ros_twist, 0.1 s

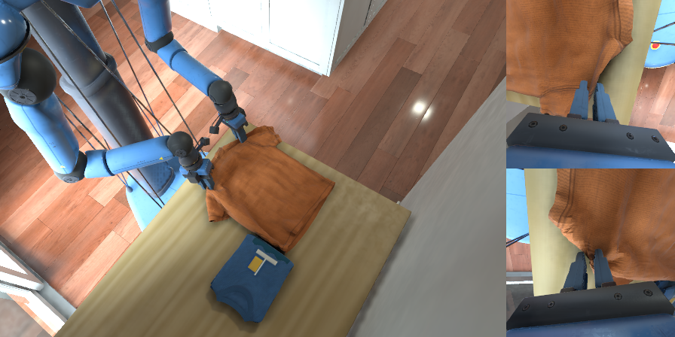R 319 -64 22, 26 -2 -97, 92 31 24, 17. L 324 154 24, 26 -2 -96, -93 28 -26, 14. Base. Camera 757 -416 1135, -26 38 -89, 87 49 -5

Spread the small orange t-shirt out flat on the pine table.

right_twist: {linear: {x: 0.000, y: 0.000, z: 0.000}, angular: {x: 0.00, y: 0.00, z: 0.00}}
right_gripper: {position: 0.030}
left_twist: {linear: {x: 0.000, y: 0.000, z: 0.000}, angular: {x: 0.00, y: 0.00, z: 0.00}}
left_gripper: {position: 0.030}
cmd_vel: {linear: {x: 0.000, y: 0.000}, angular: {z: 0.00}}
